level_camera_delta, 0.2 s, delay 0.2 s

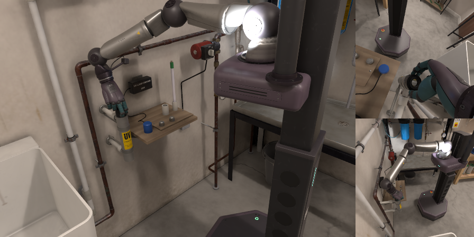R -279 512 1062, -6 94 34, 50 32 -81, 40, tips 9 18 124, 25 72 125, 6 75 125, -10 42 56, -22 42 51. Base. Camera 663, -3 47 88, 100 6 0

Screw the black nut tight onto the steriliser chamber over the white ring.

R499500500500546502485t515530492i497486497m499485495r500501500l501499500 B500500500
